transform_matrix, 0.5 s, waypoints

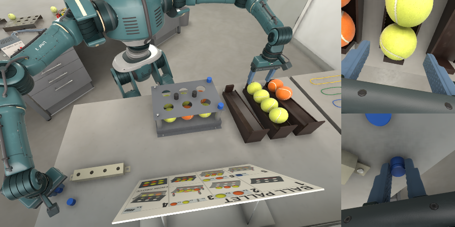R 419 -592 20, -27 -12 -95, 39 -92 0, 21. L 521 349 102, 0 -1 -100, -45 -89 1, 79. Base. Camera 791 -307 626, -53 31 -79, 57 82 -6
right matrix: 0.881 0.387 -0.273 0.419 0.368 -0.922 -0.119 -0.592 -0.298 0.004 -0.955 0.020; gripper: 0.021
left matrix: 0.891 -0.454 -0.002 0.521 -0.454 -0.891 -0.005 0.349 0.001 0.005 -1.000 0.102; gripper: 0.079
base: 0.000 0.000 0.000

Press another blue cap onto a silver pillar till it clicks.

right matrix: 0.875 0.403 -0.268 0.403 0.384 -0.915 -0.121 -0.535 -0.295 0.003 -0.956 0.069; gripper: 0.001
